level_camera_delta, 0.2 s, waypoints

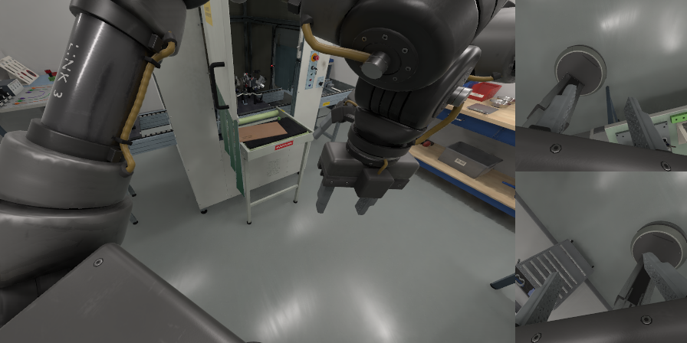R 192 263 397, -53 85 1, 85 53 -5, 100. L 148 267 208, -1 100 3, 100 2 -4, 60. Base. Camera 824, 0 67 75, 100 0 0

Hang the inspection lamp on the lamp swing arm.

R500499499 L500500499 B557499490
